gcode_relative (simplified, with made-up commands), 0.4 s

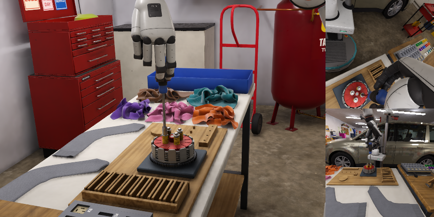R 636 169 304, 25 -23 -94, -68 65 -33, 35, tips 21 38 176, 34 95 177, 8 95 178, -14 57 94, -30 56 85. Base. Camera 11 933 506, 61 -74 -30, -78 -63 -4

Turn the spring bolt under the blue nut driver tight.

G91 G1 X-1.5 Y0.1 Z-0.9 A0.0 B0.0 C0.0 S28.2
M100 (thumb) 0.3 3.6 0.0
M100 (index) 0.0 -3.0 0.0
M100 (middle) 0.0 -5.0 0.0
